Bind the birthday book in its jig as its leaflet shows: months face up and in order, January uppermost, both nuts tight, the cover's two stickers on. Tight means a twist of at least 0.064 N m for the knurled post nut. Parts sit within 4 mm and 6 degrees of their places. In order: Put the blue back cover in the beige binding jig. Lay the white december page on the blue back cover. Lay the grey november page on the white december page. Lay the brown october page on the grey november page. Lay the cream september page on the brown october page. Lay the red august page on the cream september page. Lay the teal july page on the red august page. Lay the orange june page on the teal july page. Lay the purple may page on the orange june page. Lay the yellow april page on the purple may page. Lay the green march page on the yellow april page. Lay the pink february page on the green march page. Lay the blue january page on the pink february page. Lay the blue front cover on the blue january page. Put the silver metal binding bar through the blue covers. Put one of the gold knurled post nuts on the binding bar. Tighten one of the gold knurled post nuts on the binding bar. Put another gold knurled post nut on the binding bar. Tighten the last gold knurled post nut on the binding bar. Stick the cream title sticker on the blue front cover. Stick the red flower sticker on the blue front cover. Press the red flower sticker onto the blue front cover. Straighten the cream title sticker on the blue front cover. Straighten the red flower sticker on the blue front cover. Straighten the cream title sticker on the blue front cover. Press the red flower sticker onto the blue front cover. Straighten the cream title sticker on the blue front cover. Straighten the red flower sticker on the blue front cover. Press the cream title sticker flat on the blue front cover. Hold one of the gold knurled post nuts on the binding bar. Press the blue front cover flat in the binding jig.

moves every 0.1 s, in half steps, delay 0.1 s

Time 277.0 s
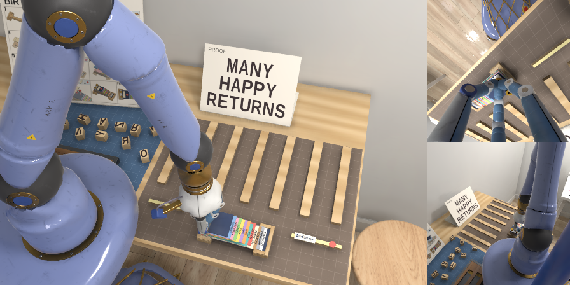C552 R480709361500600500511500599000t500491647i506503647m494504647e454570356

R498510499498614499500
R498508499497616501500i499500499
R498508499499616502500i498500499
R500508500500616500500i498500500
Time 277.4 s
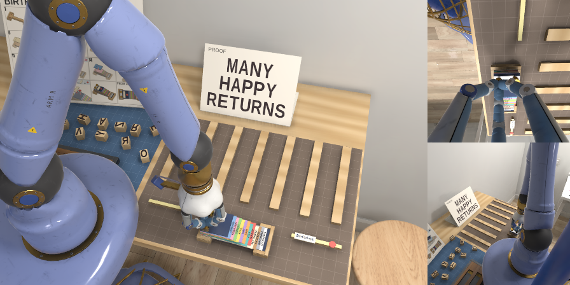C552 R480710361501600500575500566000t500492647i506503646m494504646e453570362

R498508499500614500500m501498500
R498508499500614500500m502498500
R498508499499614502500i497499500
R498508499499616502500i495499500
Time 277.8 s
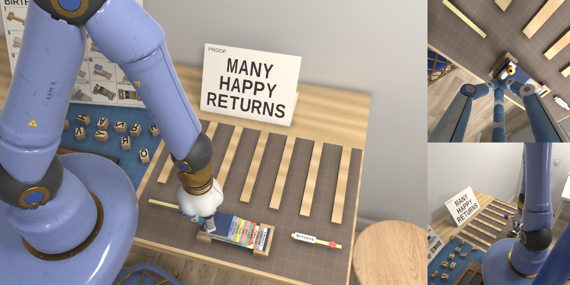C552 R480710361500600500599500487000t500492647i507503645m494504645e452571368

R500508500500616500500i494499499m501499500
R498508499498616499500i493499499
R498508499497614501500i493500498
R497508501499614502500m501500499
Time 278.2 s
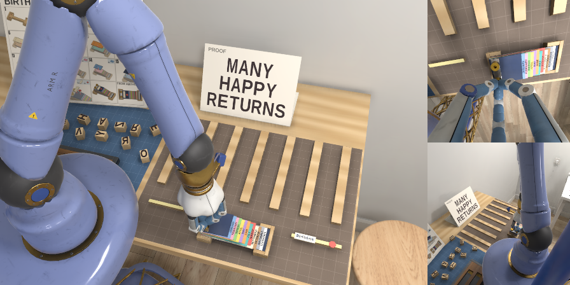C552 R481710361500600500555500416000t500491647i506503646m494503646e451572375

R497510501500614500500i492501497
R498510499500614500500i492502496
R497508501500614500500m502500500
R497508501498616499500i493503496
